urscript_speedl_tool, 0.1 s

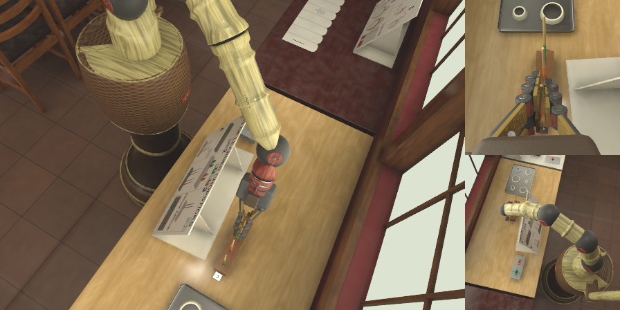R 80 879 225, -22 84 -50, -91 1 42, 3. Base. Camera 1021, 6 88 47, 100 -7 0

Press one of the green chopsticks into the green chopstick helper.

speedl(in_tool([0.064, 0.003, -0.090, 0.00, 0.00, 0.00]), a=5)
rq_move(255)
set_base([0.000, 0.000, 0.00])
